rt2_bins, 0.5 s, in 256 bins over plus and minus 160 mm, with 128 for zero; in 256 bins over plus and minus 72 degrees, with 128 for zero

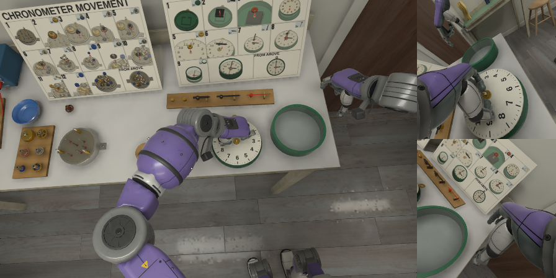R 561 -199 103, 0 0 -100, 99 13 0, 56, tips 15 -2 125, 15 95 125, 6 44 74, -10 40 66. L 536 94 25, 0 1 -100, -4 100 1, 16, tips 17 -25 106, 18 -69 108, 6 -44 74, -10 -40 66. Base. Camera 300 179 777, 33 0 -94, -24 -97 -8

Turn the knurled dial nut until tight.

0 128 128 128 128 128 128 107 128 128 128 128 128 128 128 128 128 128 128 128 128 129 128 128 128 191 214 128 128 128 128 129 128 128 128 128 128 128 128 128 128 128
